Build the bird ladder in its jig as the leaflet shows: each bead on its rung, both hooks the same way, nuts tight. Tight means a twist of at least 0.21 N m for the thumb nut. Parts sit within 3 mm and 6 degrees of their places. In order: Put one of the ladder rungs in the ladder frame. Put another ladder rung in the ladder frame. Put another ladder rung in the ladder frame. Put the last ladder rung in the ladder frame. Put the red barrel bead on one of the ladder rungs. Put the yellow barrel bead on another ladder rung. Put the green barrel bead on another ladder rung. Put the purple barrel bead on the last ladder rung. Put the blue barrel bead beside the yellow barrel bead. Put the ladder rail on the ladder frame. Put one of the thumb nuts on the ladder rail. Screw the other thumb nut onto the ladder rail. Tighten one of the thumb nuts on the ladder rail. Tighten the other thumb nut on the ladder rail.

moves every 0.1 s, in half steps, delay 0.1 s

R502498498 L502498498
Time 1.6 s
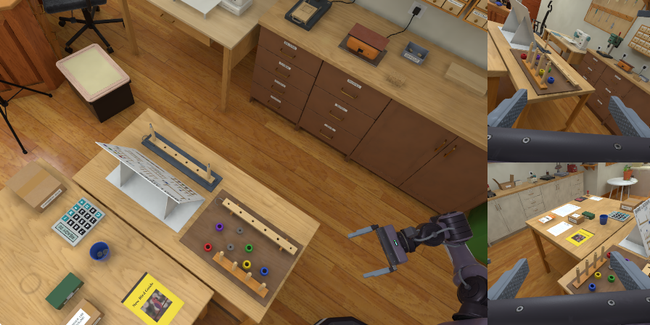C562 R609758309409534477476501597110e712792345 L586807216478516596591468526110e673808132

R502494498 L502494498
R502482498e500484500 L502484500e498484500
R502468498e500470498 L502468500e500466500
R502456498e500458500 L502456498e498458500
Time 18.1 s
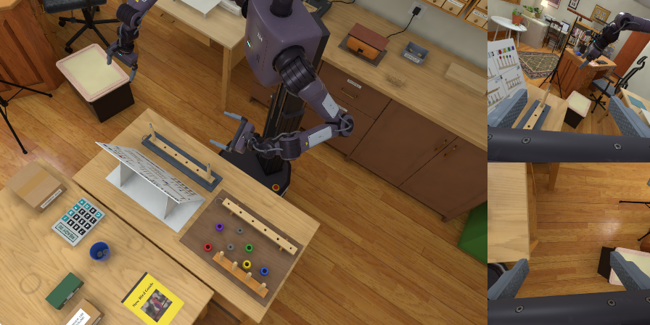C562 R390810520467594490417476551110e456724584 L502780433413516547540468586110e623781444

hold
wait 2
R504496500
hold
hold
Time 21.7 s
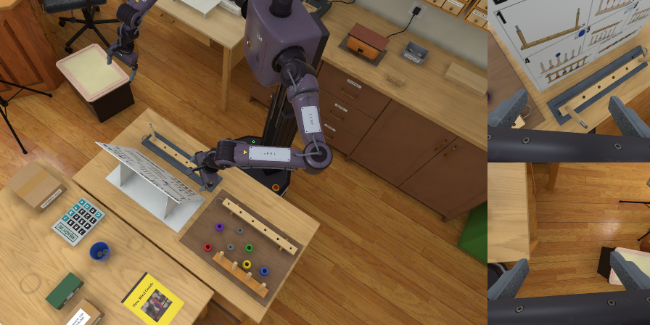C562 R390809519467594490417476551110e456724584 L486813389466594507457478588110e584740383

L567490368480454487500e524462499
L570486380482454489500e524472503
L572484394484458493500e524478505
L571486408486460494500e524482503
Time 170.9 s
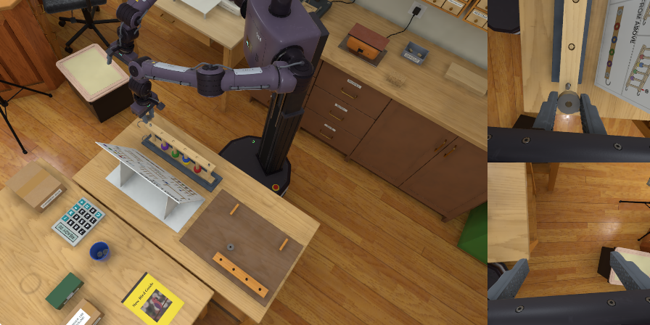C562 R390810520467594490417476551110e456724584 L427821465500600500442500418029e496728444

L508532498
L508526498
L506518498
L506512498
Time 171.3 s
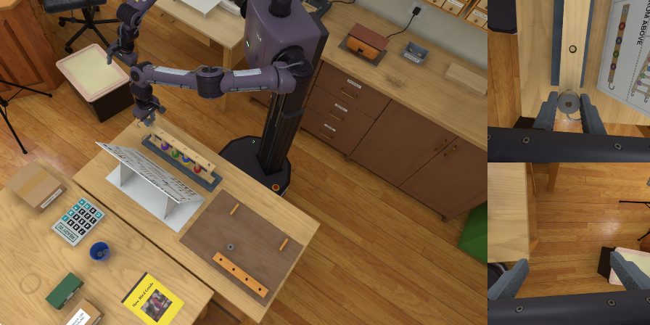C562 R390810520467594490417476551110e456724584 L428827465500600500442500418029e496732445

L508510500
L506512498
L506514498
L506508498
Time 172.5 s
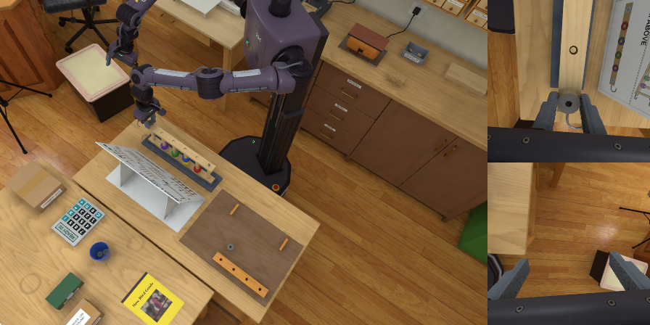C562 R390809519468594490410473533093e456723583 L428827464500600500443500418043e497730439

R506496496508476502500 L572470448498492508500e538466393
R504496496506486502500 L584490441498490510500e550478392
R502498498502492502500 L590498439498488510500e557486400
L590498439498488510500
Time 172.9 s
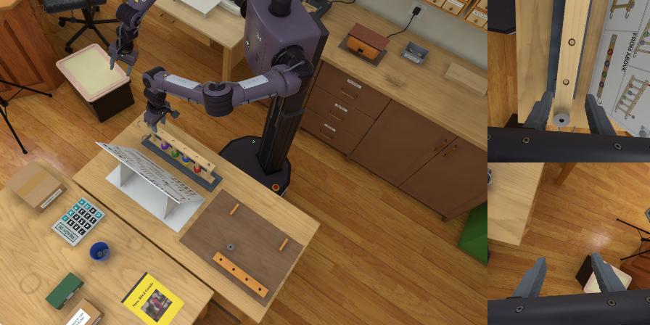C562 R390809519467594490406469517061e456722583 L444822453492600497449494414044e509724414

L588498439496490510500
L588500439496490510500
L588500437496488510500
L590502435496488510500
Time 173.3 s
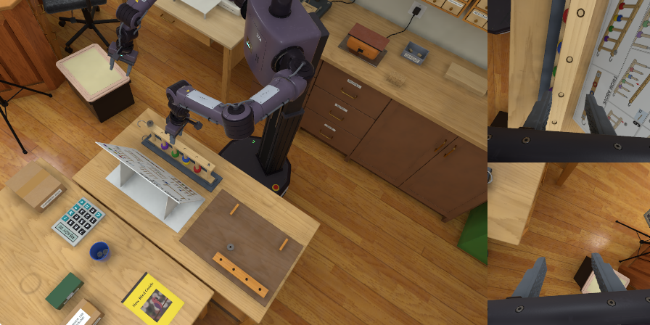C562 R390809519467594490406469516061e456722583 L463821439484599493457487410044e526723396

L590502435496488508500e584496449
L588500435494488508500
L588498437494488510500
L588500437496488510500
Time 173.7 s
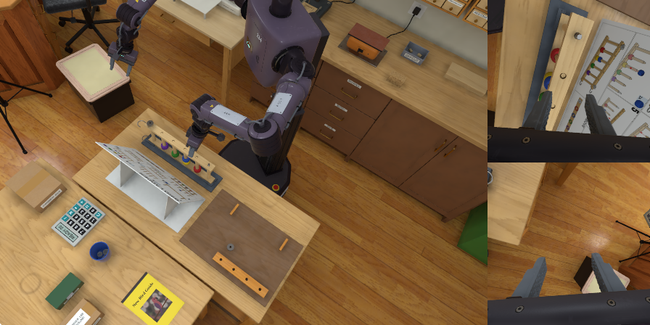C562 R390809519467594490406469516061e456722583 L482821425478597488467481408044e548723385

L584504433496488508500
L579508427496488506500
L569516420498488500500
L557524414502490496500
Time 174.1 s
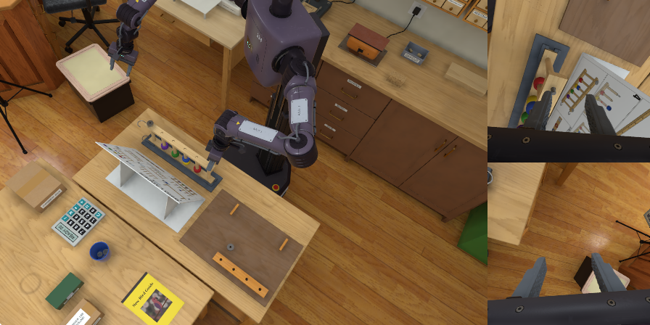C562 R390809519467594490406469516061e456722583 L498822411474595483476477406044e570727381

L541530407504490492500
L531534405506490490500
L527536405508490490500
L527538405508490490500
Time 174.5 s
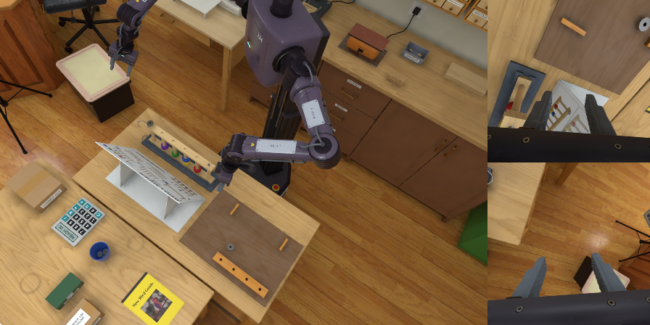C562 R390809519467594490406469516061e456722583 L507829391480597484482481404044e586730383

L527536405508492490500
L527534405508492490500
L527534405508490490500
L525536407508490490500
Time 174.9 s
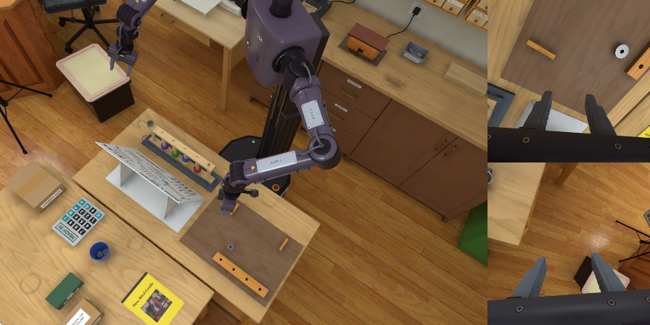C562 R390809519467594490406469516061e456722583 L513838370489599491488489401044e585731383

L525536409508490490500
L525534411508490490500
L521536423506492492500
L518540441504494494500
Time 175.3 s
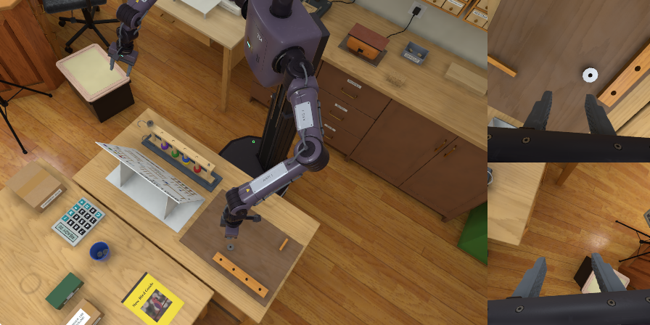C562 R390809519467594490406469516061e456722583 L519846349497600498494497400044e574733381

L513538466502496496500
L506532486500498498500
L502518498
hold
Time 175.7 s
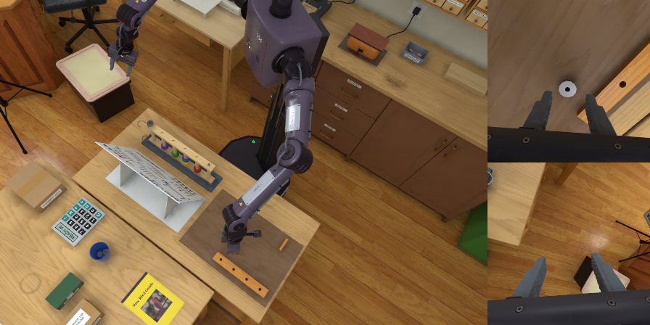C562 R390809519467594490406469516061e456722583 L521855340500600501497501400044e564739382

hold
hold
hold
hold
R502500504 L498496506
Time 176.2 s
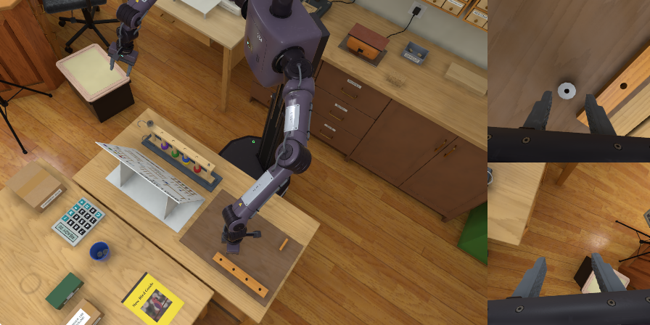C562 R390809519467594490406469516061e456722583 L521856340500600500498500400044e563739382

hold
hold
hold
L502508504
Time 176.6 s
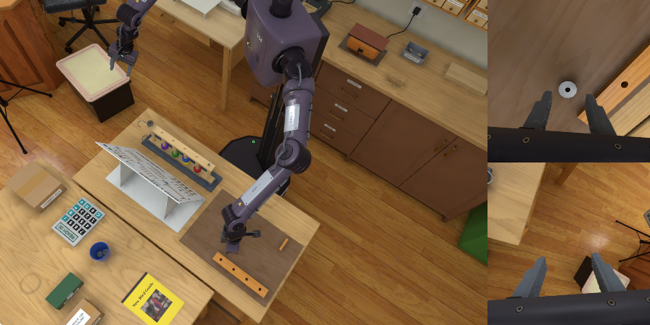C562 R390809519467594490406469516061e456722583 L520856340500600500498500400044e563739382

L502520504
L500534504
L500544504
L500538504
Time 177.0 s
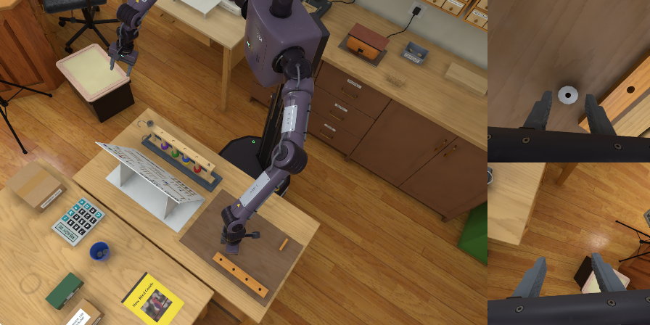C562 R390809519467594490406469516061e456722583 L520863340500600500498500400044e559744383

L502524504
R502498504 L502510504
hold
hold
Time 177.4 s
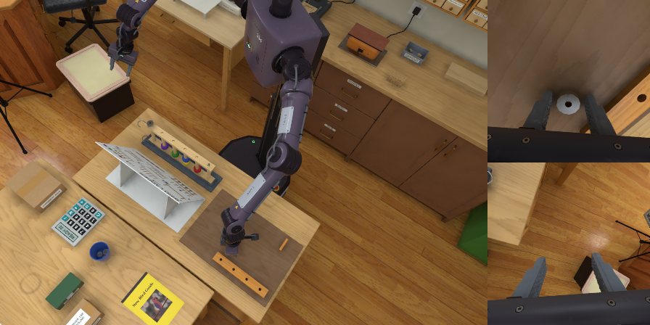C562 R390809519467594490406469516061e456722583 L520867340500600500498500400044e558747384

L502496504500500500460
L502496504500500500460
L502498502500500500460
hold
L502498504498500500467
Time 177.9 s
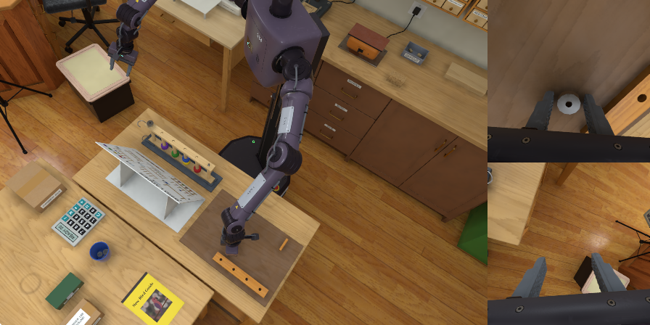C562 R390809519467594490406469516061e456722583 L520867340500600500498500400033e558747384

hold
hold
hold
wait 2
R508500494500496498484 L502482502
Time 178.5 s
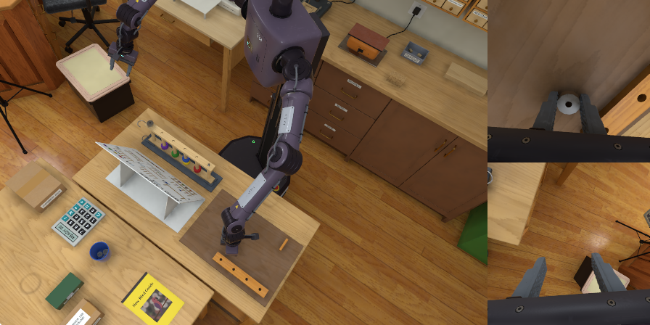C562 R390809519467594490406469516061e456722583 L520867340500600500498500400029e558747384

R517500483502488496500 L500462504500498500500
R529502465502478494500 L497440516500496502500
R538502449504470492500 L495428536502492504500
R544502443504466492500 L488432562500486508500e560454492
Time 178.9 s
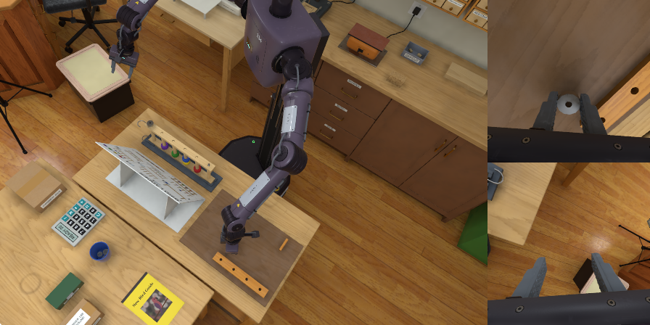C562 R393810514471595488404472507058e455722581 L520860342500600500499500400029e563741383

R544502441504464490500 L483442583500482512500
R544504443506464490500 L481450593500480512500
R544504443506464490500 L479452595500478512500
R544504441506464492500 L479452595500478514500
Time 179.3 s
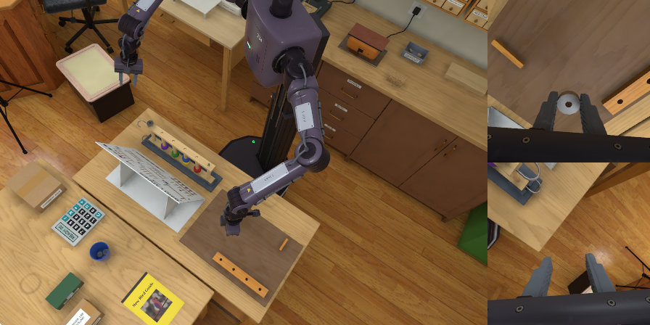C562 R404811499483598486405480477045e453721568 L516846360491600498514499401029e582733382

R544504443508466492500 L479452593498480514500
R544504443508466492500 L479452593498480512500
R544502443508464492500 L479452593498478512500
R544502443508464494500 L481452593496478512500
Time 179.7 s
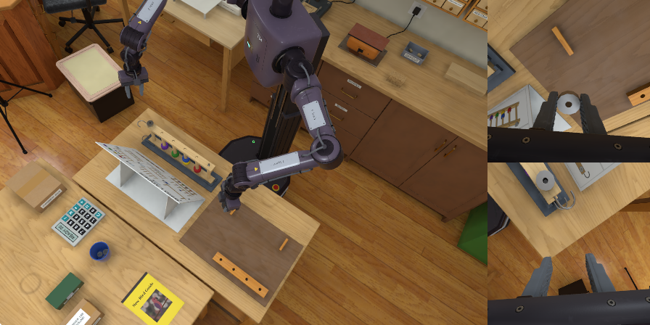C562 R412812488491599488412487454045e453720558 L511837378483598494528499404029e589732384

R542502443508464496500 L481452593496478512500
R542504443510464496500 L481452593496480512500
R542506445510466496500 L479454591496480508500
R540516451510470496500 L473458585500482500500e415492483
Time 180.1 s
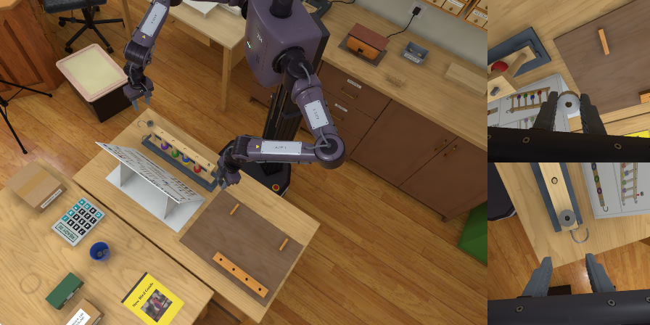C562 R421813474497600494428494431045e455720542 L507826398475596487544499410029e590731384

R531528463508476498500 L467464577506486490500e388486484
R517534479504484498500 L464474557513490480500e386484490
R506532494 L464484545517496473500
R504518502 L469488533517498475500
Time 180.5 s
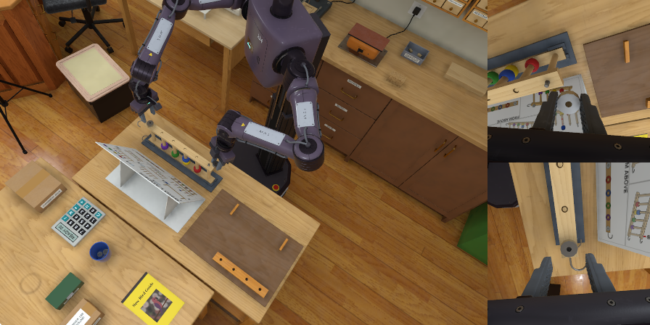C562 R427818465500600500442500419045e459723528 L500819413482598489553500415029e570729381

R504504504 L477494525515498478500
R506498504 L487504516510500486500
L496514508504502492500
L500510504502500498500
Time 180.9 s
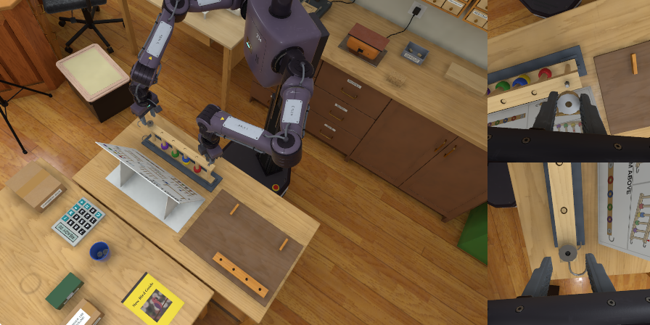C562 R427821465500600500442500418045e460724528 L494818418499600499554500416029e556728383

hold
hold
L500498504
hold
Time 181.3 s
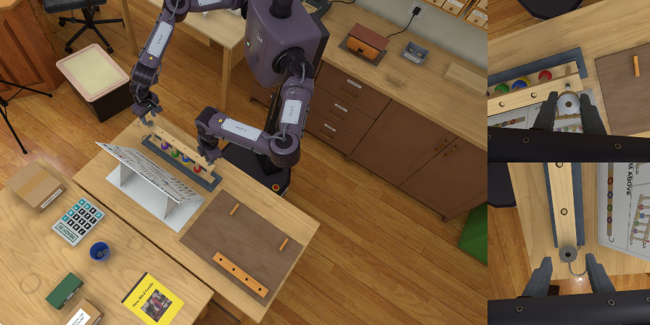C562 R427821465500600500442500418045e460724528 L494820418500600500554500416029e554729383

hold
hold
R502498506 L502500502
hold
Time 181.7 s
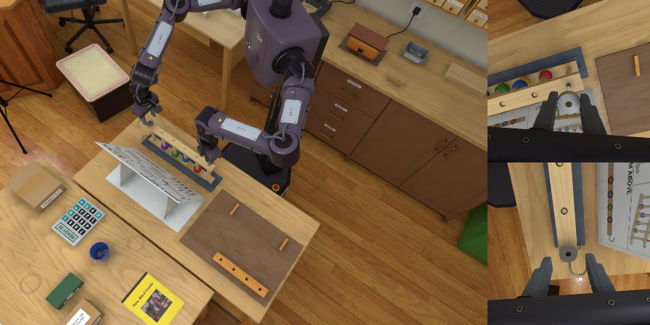C562 R427821465500600500442500418045e460724528 L494820419500600500554500416029e554729383

L502498504
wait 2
R504504504500498500494 L502504504500498500500
R504510504500494500500 L502514504500494500500
R502520504500490500500 L502526502500490500500
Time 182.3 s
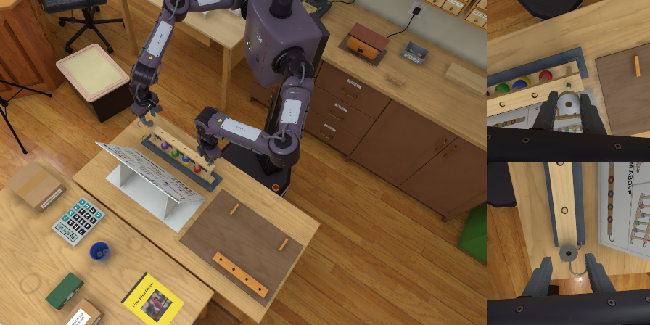C562 R427822465500600500443500418045e460725528 L494821419500600500555500416029e554729383

R502528504500488500500 L502532502500488500500
R502532506500486500500 L502528504498488500500
R502530506500488500500 L502518504498492500500
R502522506498490502500 L502512504
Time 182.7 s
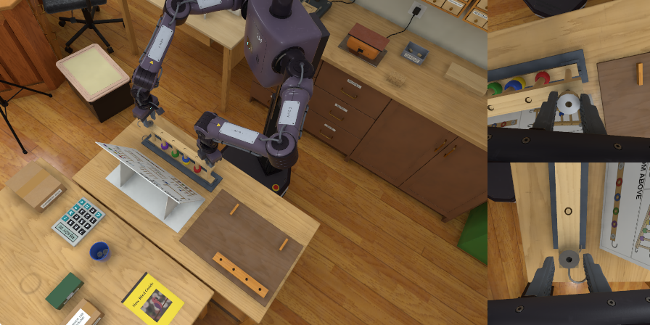C562 R427827466500600501450501413039e460728527 L494827419500600500561500421029e553732383

R502514506498494502500 L502510504
R502506506500496500500 L502512504
L502514502
hold
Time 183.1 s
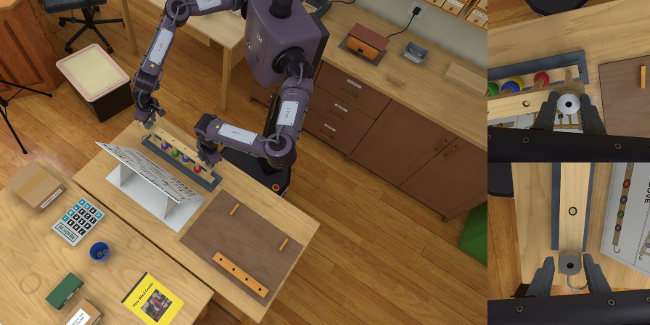C562 R427831466500600500455500411039e460729526 L494830419500600500562500422029e552733383

L502502502
hold
hold
R502498502500500500462
hold
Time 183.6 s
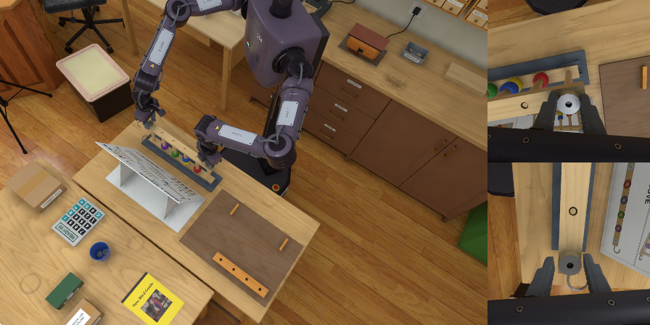C562 R427831466500600500455500411039e460729526 L494831419500600500562500422029e552733384

hold
hold
hold
hold
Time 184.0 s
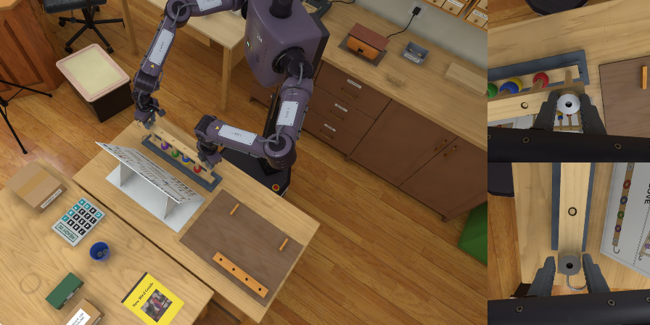C562 R427831466500600500455500411029e461730526 L494831419500600500562500422029e552733384

hold
hold
R502500504500526500500 L502502504500524500500e492496502
R502500504500570500500 L502500504500568500500
R502500504500600500500 L502500504500600500500e490486502
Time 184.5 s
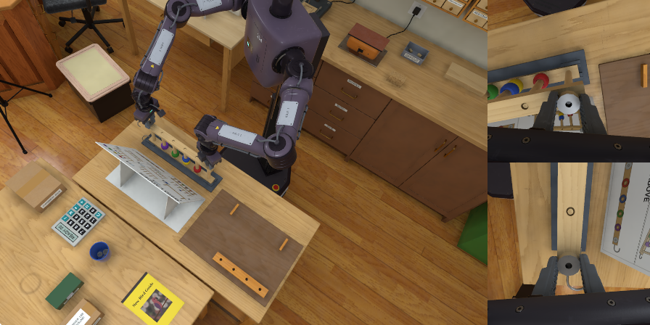C562 R427831466500600500442500418029e460731526 L494831419500600500551500414029e552732384

R502500504500610500500 L502500504500610500500
R502500504500610500500 L502500504500612500500
R502500504500610500500 L502500504500612500500
R502500504500610500500e506510496 L502500504500610500500e486486502
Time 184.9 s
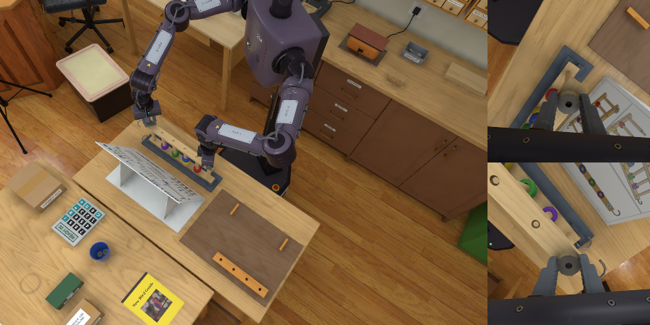C562 R427831466500600500401500487028e460737528 L494831419500600500471500404029e551730384

R502500504500608500500 L502500504500610500500
R502500504500608500500e504508492 L502500506500612500500
R502500506500610500500e502502494 L502500506500610500500
R502500506502610500500 L502498506500610500500
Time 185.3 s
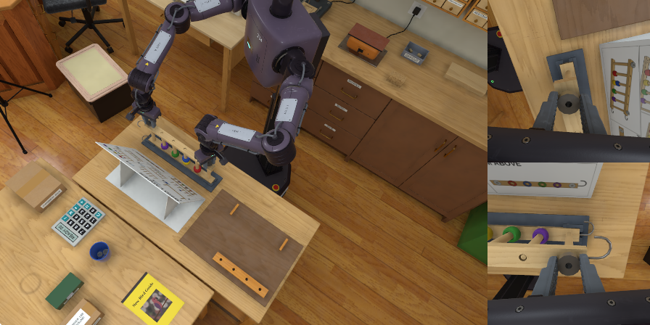C562 R427831466500600500423500564028e460737528 L494831419500600500410499457029e549727384

R502500506502610500500e506506488 L502498504500610498500e486484504
R502500506502610500500e506498488 L502498504500610498500
R502500506502610500500e506498488 L502498504500610500500e492500500
R502500506502610502500e506502488 L504498504500610500500
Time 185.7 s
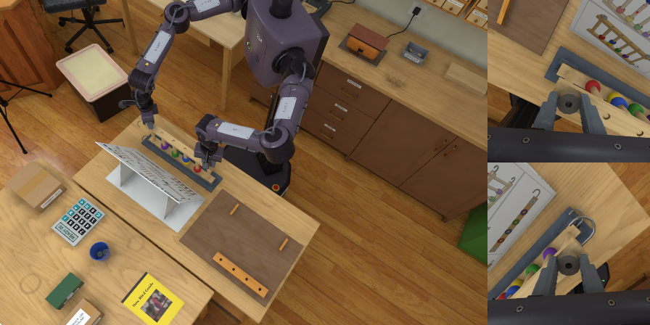C562 R427831466501600500496500600028e460737528 L494831419500600500408500538029e549725384

R502500506502610500500e508504490 L504498504500610500500
R502500506502610500500e508504488 L504498504500610498500e494508498
R502500506502610500500 L504498504500610498500
R502500506502610500500e508506488 L504498502500610500500
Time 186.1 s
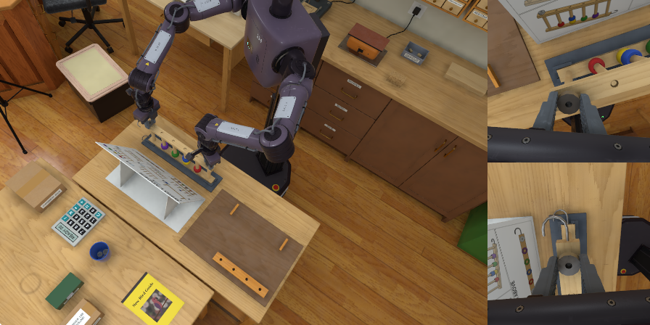C562 R427831466500600500564500577028e460737528 L494831419500600500457500590029e548725385

R502500508500610500500e504500492 L504498502500610500500e498500504
R502500508500610500500e502500488 L504498502500610500500
R502500506502610500500e508502486 L504498502500610500500
R502500506502610498500e508504486 L504498502500610500500e496506498
